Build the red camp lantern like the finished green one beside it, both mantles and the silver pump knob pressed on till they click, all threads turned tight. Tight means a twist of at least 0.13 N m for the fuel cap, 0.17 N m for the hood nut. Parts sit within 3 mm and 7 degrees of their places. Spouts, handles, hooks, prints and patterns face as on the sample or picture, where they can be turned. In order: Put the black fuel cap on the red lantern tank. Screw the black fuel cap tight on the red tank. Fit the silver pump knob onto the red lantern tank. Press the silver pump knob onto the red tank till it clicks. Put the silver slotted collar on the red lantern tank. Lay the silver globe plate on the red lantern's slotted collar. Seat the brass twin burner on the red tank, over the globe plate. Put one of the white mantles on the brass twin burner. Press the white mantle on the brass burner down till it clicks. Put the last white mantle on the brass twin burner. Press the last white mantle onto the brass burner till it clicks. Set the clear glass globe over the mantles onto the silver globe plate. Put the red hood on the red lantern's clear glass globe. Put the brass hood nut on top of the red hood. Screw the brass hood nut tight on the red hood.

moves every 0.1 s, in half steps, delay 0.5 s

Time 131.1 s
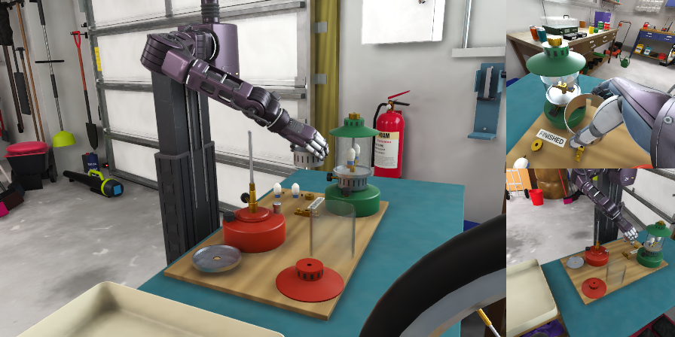C516 R531567512525582551590500456079t513491604i518582605m503583605r489581602l476588586e441501510

R447574549498462499500
R450572544500466500500
R466558530500476500500e503542514
R483542515e501536513
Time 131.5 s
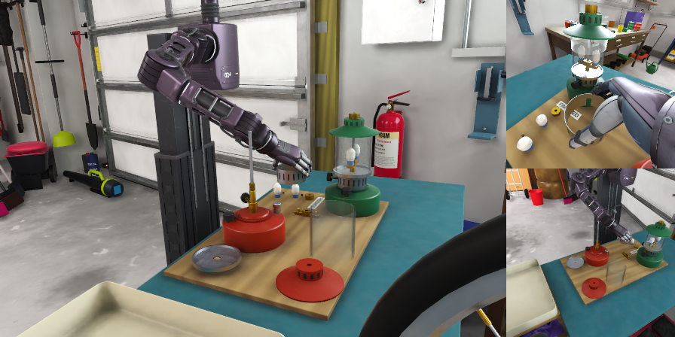C516 R519582521510582556598500482079t513491604i518582605m503583605r489581602l476587586e438510512

R496524507499496502500e502522508
R498510503499498502500
hold
hold
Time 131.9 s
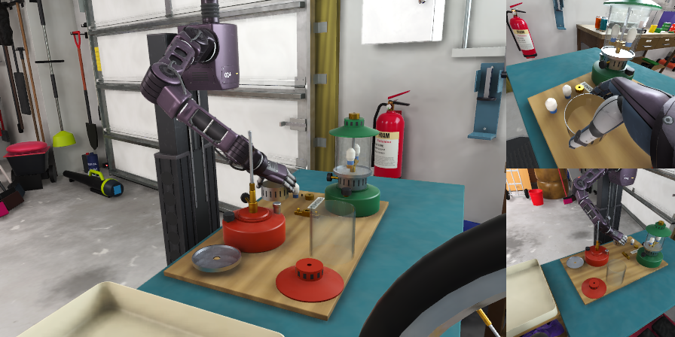C516 R509597530497582557600499506079t513491604i518582605m503583605r489581602l476587586e439519515

hold
hold
R502500501
hold
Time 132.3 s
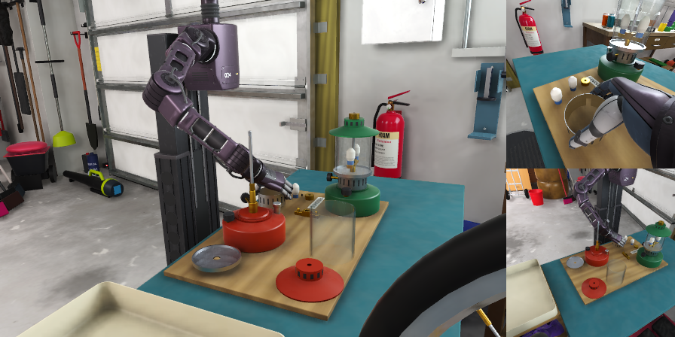C516 R508600530496582557600500507079t513491604i518582605m503583605r489581602l476587586e439522516

hold
R502498501
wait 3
R500500500
R500504500499502502500t501517503i499491501r501497500
R500508500
R499510502
R499510502
R501510503
R502508501t499517503
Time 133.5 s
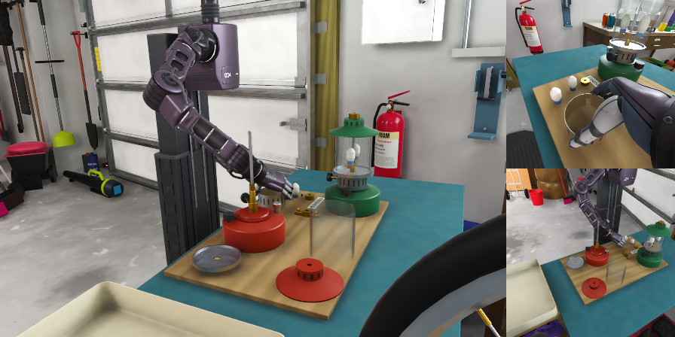C516 R508600530496582557600500507079t513491604i518582605m503583605r489581602l476587586e439522516

R502508501
Re496512507
hold
hold
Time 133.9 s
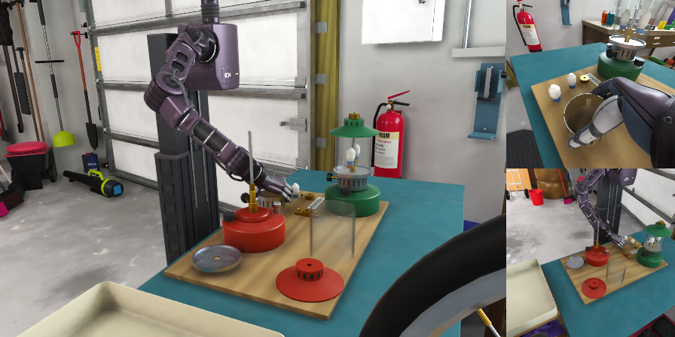C516 R508602529496582557600501506079t514491604i517582605m503582605r490580602l476587586e440523516

Rt498517503
hold
R501502503t498512503i500493501m500494500
Rt499504501i500498500m500498500r500499500
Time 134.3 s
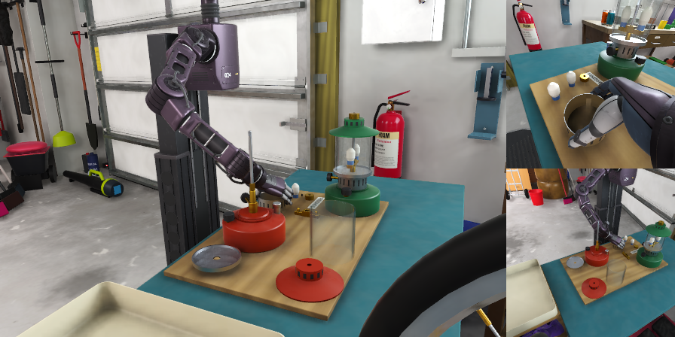C516 R508603529496582557600501506079t514491604i517582605m503582605r490580602l476587586e440525517

R499500502t500499500i500501500m500501500r500501500l500501499
Rt500499499i500503500m500504500r500504500l500503498
Rt500497499i500505500m500505500r500505500l500505496
Rt499496498i500508498m500508499r500511499l500505496
Rt499499499i500505498r500508499l500501499
Rt499501500i500502499m500503499l500497502
Rm500501500l500498502
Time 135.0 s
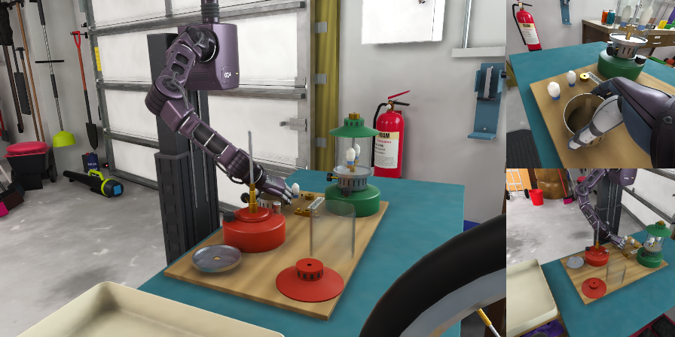C516 R508603529496582557600501506081t514488603i517584605m503583605r490581602l476588586e440525517

Rt500501501l500498502
Ri500502499m500500501
Rt500501500
hold
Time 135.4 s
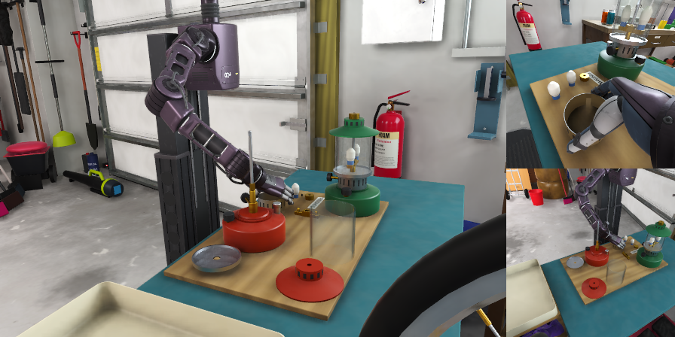C516 R508603529496582557600501506081t513486602i517589604m503591604r490591601l476592583e440525517

hold
R502486494t500497498i501508495m500503498r500503499l500503498
R503470485i501509495
R512448486498506499500i500505497l500503498
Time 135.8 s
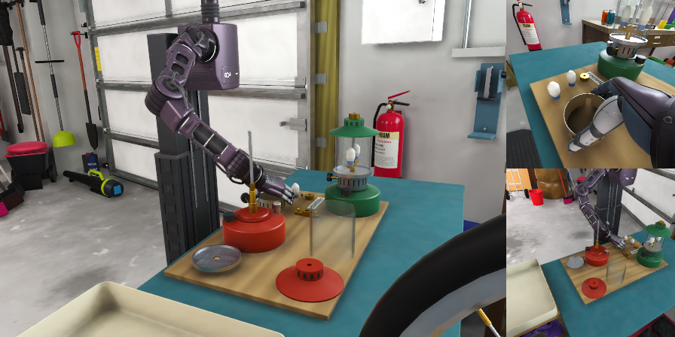C516 R508603529496582557600501506081t513488602i517588605m503592605r490591601l476589585e440525517

R520436499497512501500i500501500
R531432522494522501500i500498501
R537438546494530501500
R533450548496532499500
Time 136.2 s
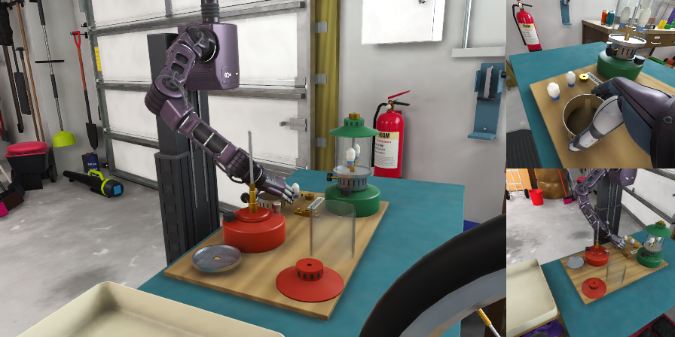C516 R508601528496582557600501506081t513486601i518593602m503594603r490593600l476591584e439524516

R525462538498530499500e503456488
R519470529500526500500
R514476523500522500500
R507484522502518501500
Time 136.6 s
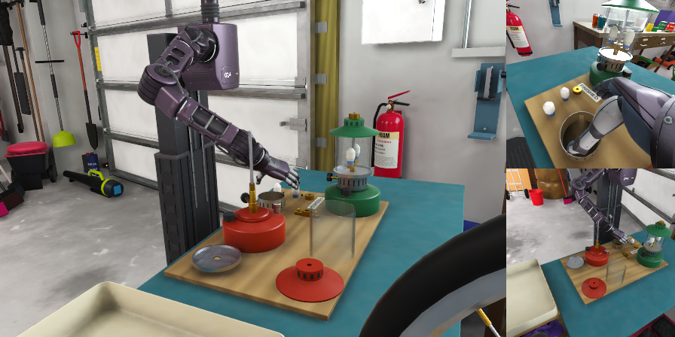C516 R515587532505585553599501489081t513485600i518593602m503595603r490594600l476592583e435515514

R506488520502516501500
R506490516500516500500
R506488513498518499500
R507488514500524500500
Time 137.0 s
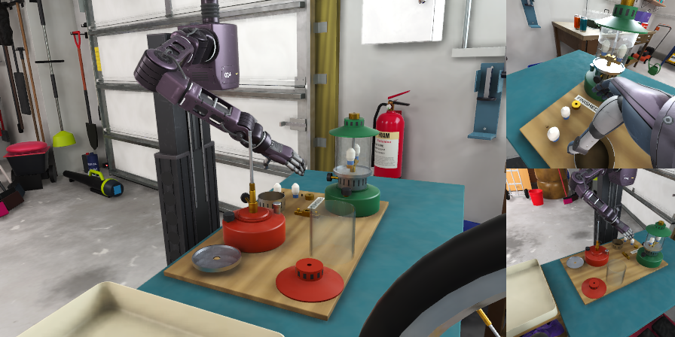C516 R519582536513585551596501474081t513485600i518593602m503595603r490594600l476592583e437506511

R507486519500534500500
R507484519501540498500
R505484515501542498500
R501490513502540497500
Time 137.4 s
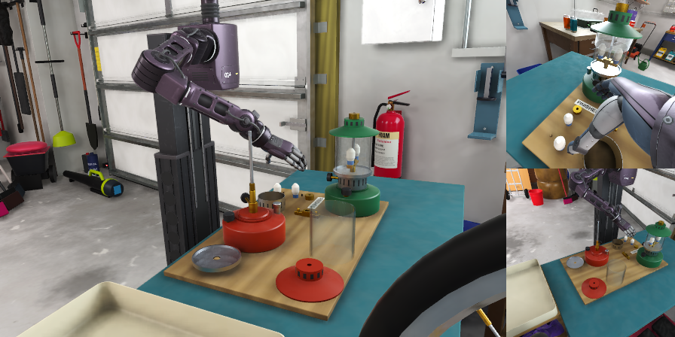C516 R520579540520585549592501461081t513485600i518593602m503595603r490594600l476592583e434509513

R500492512502540497500
R498494511502540497500
R496496509502540497500
R495500508502538497500
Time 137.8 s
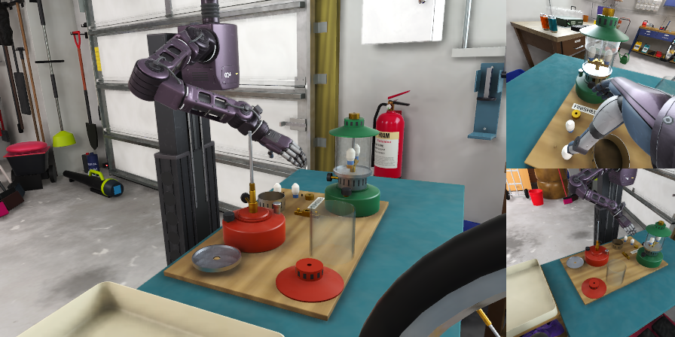C516 R521576543533584542578501438081t513485600i518593602m503595603r490594600l476592583e430515515

R494502506502540497500
R492504505502540497500
R491504503502540497500
R490506501502538497500e511534517
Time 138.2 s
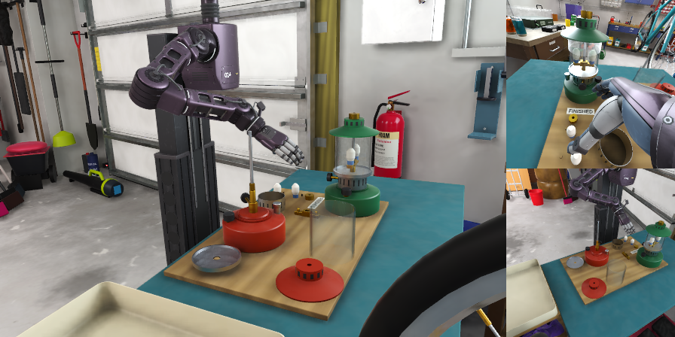C516 R521575544546583533558500419081t513485600i518593602m503595603r490594600l476592583e430521517

R488510500502538494500e507538522
R490512501502534494500e480568552
R488514497502532494500e448602598
R477520487499532494500e436600620
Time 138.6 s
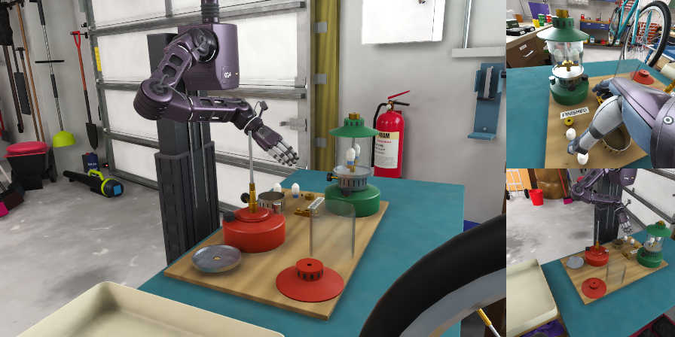C516 R519576544555581520533501406081t513485600i518593602m503595603r490594600l476592583e431529521

R464530474498536492500e439572611
R458542465498534489500e441542593
R451556454499528487500e439518575
R451558454498518489500
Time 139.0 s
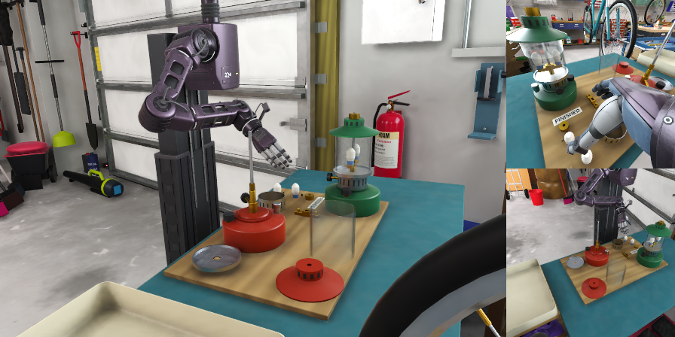C516 R517578543562578507510501401081t513485600i518593602m503595603r490594600l476592583e428542531

R462546463498508492500
R479528477499502494500
R493512488
R498504496
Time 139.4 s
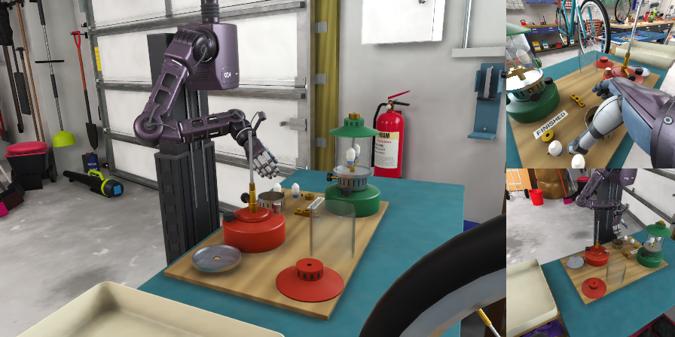C516 R509586536567574494490501400081t513485600i518593602m503595603r490594600l476592583e416552551

hold
hold
hold
hold
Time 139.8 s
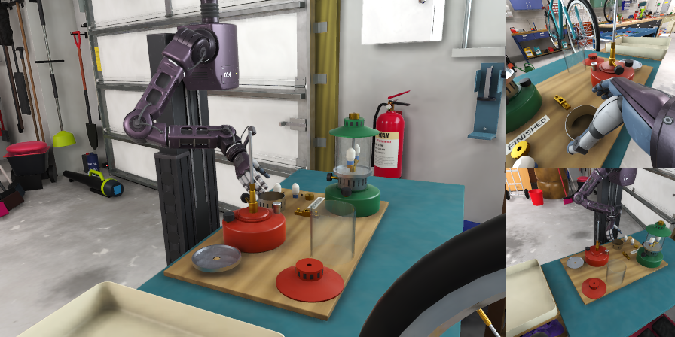C516 R503592530570571491487501401081t513485600i518593602m503595603r490594600l476592583e410550553

hold
R503502502
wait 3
R504508501
R509518501
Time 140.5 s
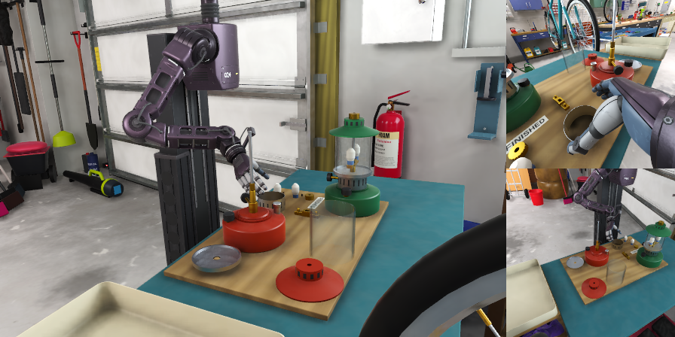C516 R503593530570571491487500401081t513485600i518593602m503595603r490594600l476592583e410550553

R512526500
R514530500
R514530500
R514528500
R512526500e514510504
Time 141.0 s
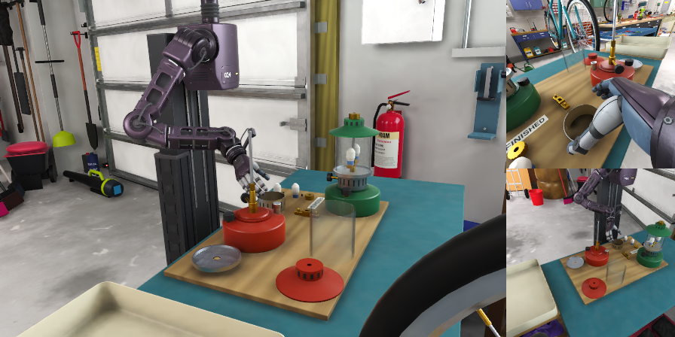C516 R504595530570571491487500401081t513485600i518593602m503595603r490594600l476592583e411551554

R510522499e512508503
R507512500e509504501
Re503502499
hold
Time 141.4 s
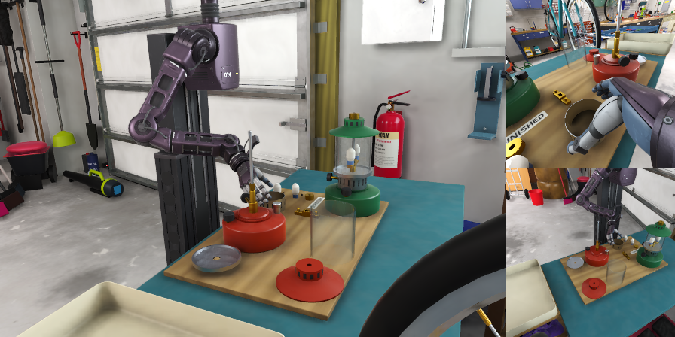C516 R507600529570571491487500401081t513485600i518593602m503595603r490594600l476592583e414554556

hold
hold
hold
Rt500503502i500497502m500495502r500494502l500493505
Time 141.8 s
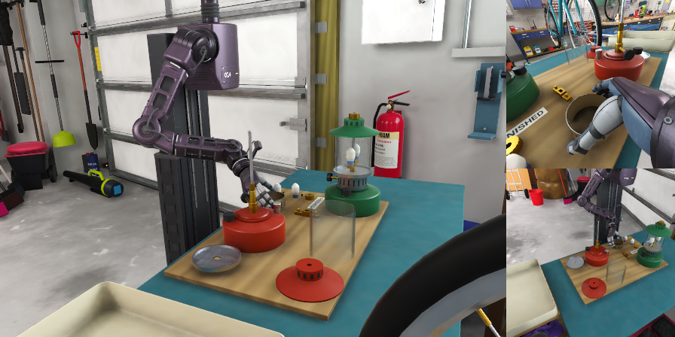C516 R508603529570571491487501401081t513485600i518593602m503595603r490594600l476592583e416555556

hold
Rt500504502i500496502m500495502
Rt500504502i500496502m500496501r500494501
Rt500504502i500496502m500496501r500494500
Rm500495500
Rt500504501i500497501m500495500r500495500l500503498
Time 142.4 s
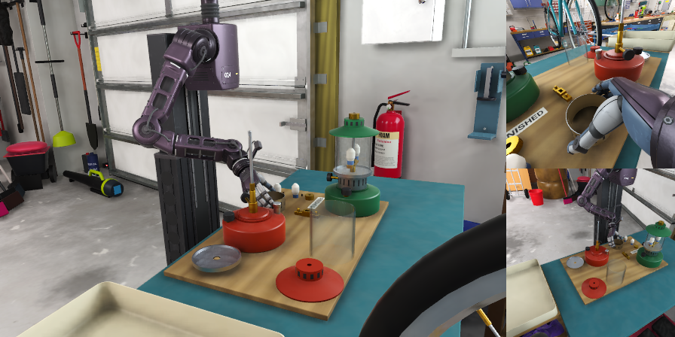C516 R508603529570571491487500401081t513487602i518591603m503590605r490589602l476586587e416556556

Rt500499500m500500499r499500500
Rt500505501m500500501r500499500l500503498
Rt500512503i500495502m500498501r500498500l500502499
Rt500517504i500493502m500496501l500502499
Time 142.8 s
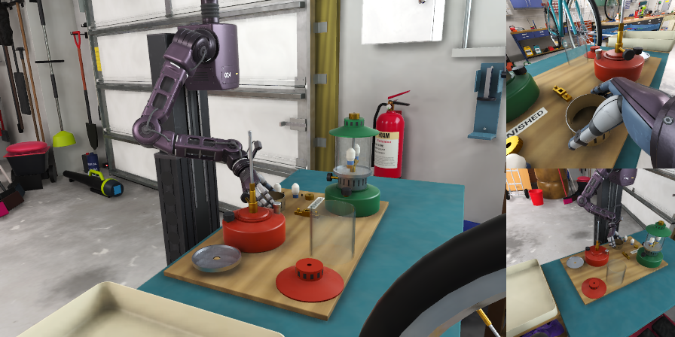C516 R508603529570571491487500401081t513490603i518587605m503586605r490583602l476585587e416555556

Rt500514503r500497501
R502502501t499517503i499491502m500494500r500496501l501499501
hold
Rr500497500
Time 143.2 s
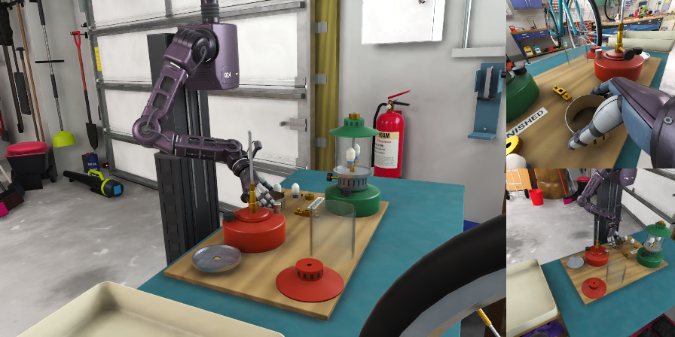C516 R508603529570571491487500401081t513492604i518586605m503585606r489583602l476589585e416556556

hold
R502494501
R502478501
R507456504498494499500
R514432512498484499500e490472460
R521418519500474500500e491458441
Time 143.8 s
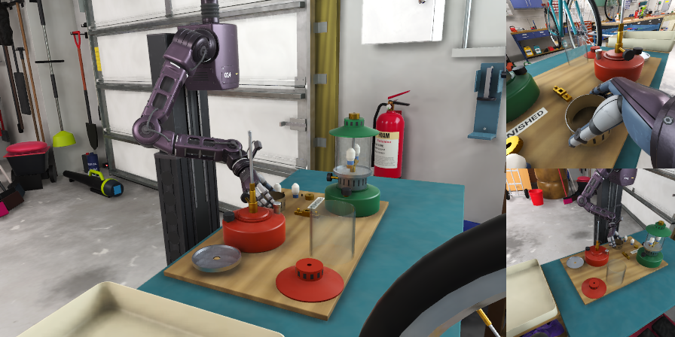C516 R508603529570571491487500401080t514492604i518585606m503585606r489583602l477588585e416556556

R526414522500466500500e495450430
R529414521500462500500e501446429
R531412522500460500500e507442428
R531414522500462500500t498516503m501494500r501496501e513436429
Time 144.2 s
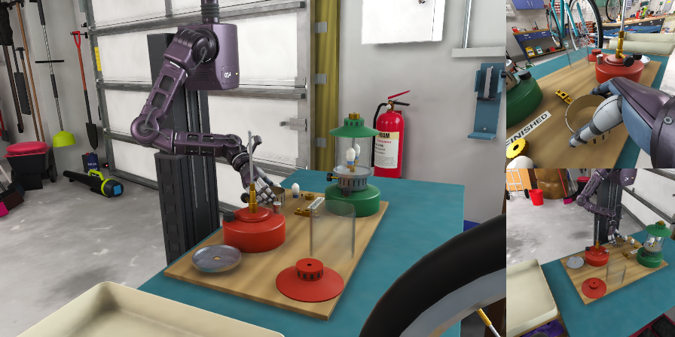C516 R509595530570571494491500400080t513492604i518585606m503585606r489583602l477588585e414553553

R530416524500462500500e516432432
R528420523500462500500e518428435
R529420521500460500500e519424438
R528422519500462500500e522424445
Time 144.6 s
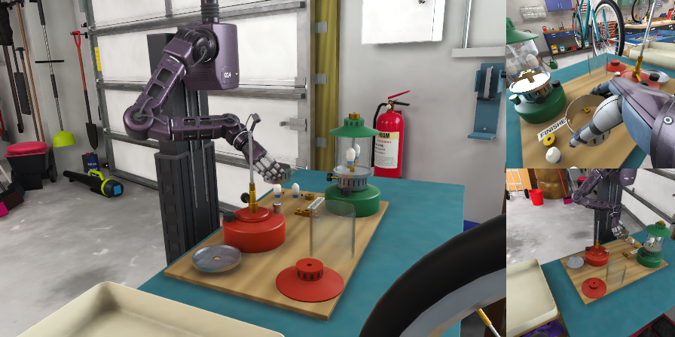C516 R515576535569571514520500402080t513492604i518585606m503585606r489583602l477588585e414542539

R528422519501462498500t501516503i499493501m500494500r500497500
R528426519501462498500
R527428518500462500500
R525432516500462500500
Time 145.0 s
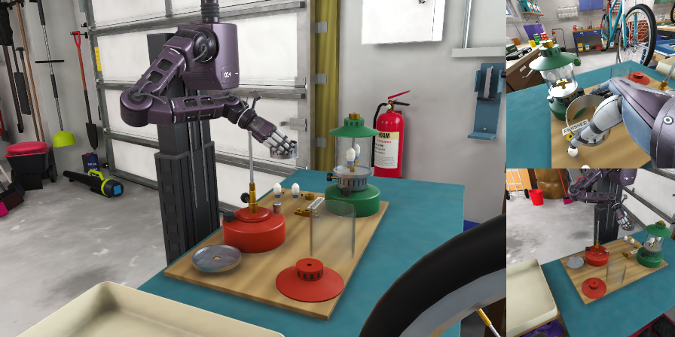C516 R520559540563571532545500411081t512492604i518585606m503585605r489583602l477588585e418529526

R526434515500462500500
R526438512500462500500
R526440512500462500500
R521448511500464500500
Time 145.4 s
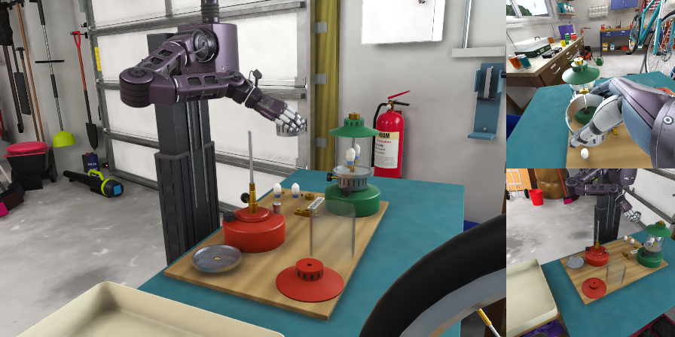C516 R525546543554571546564500424080t513492604i517584605m503585605r489583602l477588585e423516518

R515462510500472500500
R510476507500482500500t498515503i500493502r501496501
hold
hold
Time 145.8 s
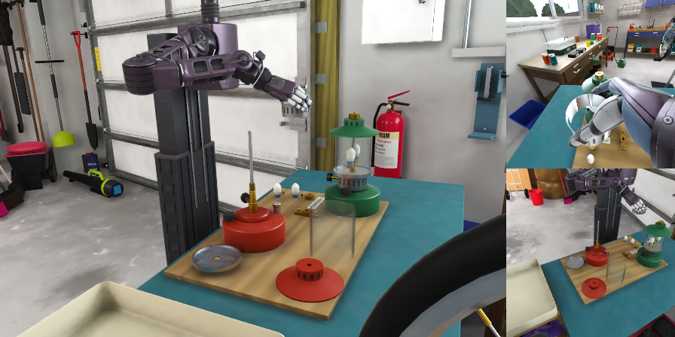C516 R530533546540571558582500443080t513493604i517584605m503585605r489583602l477588585e428510514

hold
Ri500493501r500497500
hold
R499500504
